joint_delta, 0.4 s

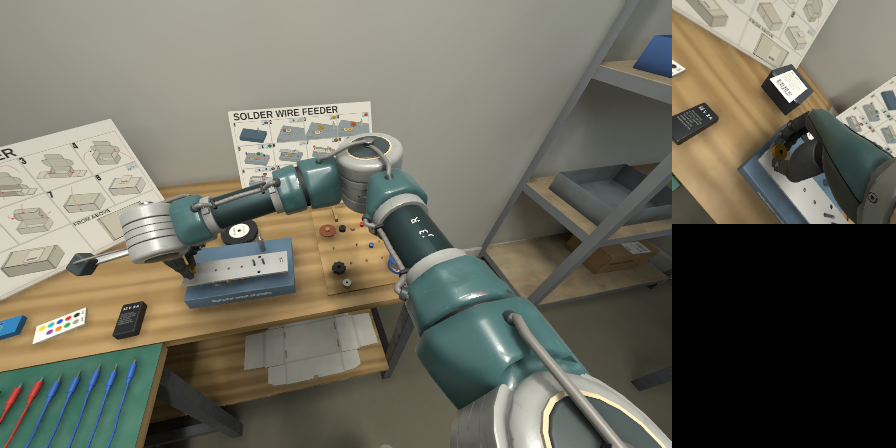R joints 91 20 -98 98 52 -78 86, 579 54 92, 0 0 -100, 100 -2 0, 16, tips 16 30 125, 24 61 125, 6 60 126, -10 43 56, -22 42 51. Torso joints 609. Base. Head -31 44. Camera 124 -44 554, 61 -37 -70, -52 -86 0

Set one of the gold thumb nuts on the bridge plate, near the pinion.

R495447504460509385648485t501518494i498489496m500492497r500499500l500500500 B500500500 E500500
